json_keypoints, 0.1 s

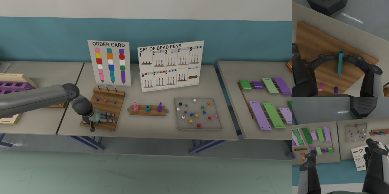R 392 -501 536, 0 0 -100, 0 100 0, 126, tips 0 -75 145, 23 74 147, 0 74 147, -23 74 147. L 382 305 14, 0 0 -100, -27 96 0, 25, tips 0 22 129, 23 -102 129, 0 -20 131, -23 -98 133. Base. Head 2 59. Camera 122 2 763, 52 2 -86, 4 -100 0
{"right": {"points": [392.4, -501.0, 656.2, 392.1, -573.8, 536.1, 392.2, -427.7, 536.3], "thumb": [0.0, -75.3, 145.1], "index": [23.0, 73.6, 146.7], "middle": [0.0, 73.6, 146.7], "ring": [-23.0, 73.6, 146.7]}, "left": {"points": [382.0, 304.9, 133.9, 376.1, 326.1, 13.9, 388.2, 283.1, 14.0], "thumb": [0.0, 22.0, 128.7], "index": [23.0, -102.5, 129.2], "middle": [0.0, -20.3, 131.0], "ring": [-23.0, -98.3, 132.9]}, "base": [0.0, 0.0, 0.000], "head": [0.035, 1.023]}

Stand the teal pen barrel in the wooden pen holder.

{"right": {"points": [392.4, -500.9, 656.2, 392.2, -573.7, 536.0, 392.3, -427.6, 536.3]}, "left": {"points": [381.8, 305.4, 128.3, 375.9, 326.8, 8.3, 388.1, 283.5, 8.4], "thumb": [0.0, 21.9, 128.7], "index": [23.0, -102.2, 128.7], "middle": [0.0, -19.6, 130.9], "ring": [-23.0, -102.8, 128.5]}, "base": [-0.2, -0.1, 0.000]}
